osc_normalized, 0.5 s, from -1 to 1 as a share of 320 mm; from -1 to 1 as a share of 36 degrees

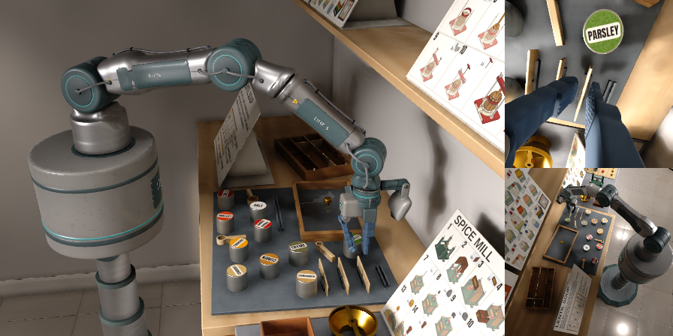R 687 -305 82, 0 0 -100, 100 -4 0, 17. Base. Camera 330 -1382 847, 7 90 -43, 99 -10 -4

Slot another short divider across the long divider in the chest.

[0.000, -0.006, -0.002, 0.000, 0.000, 0.000, 0.62, 0.000, 0.001, 0.000]
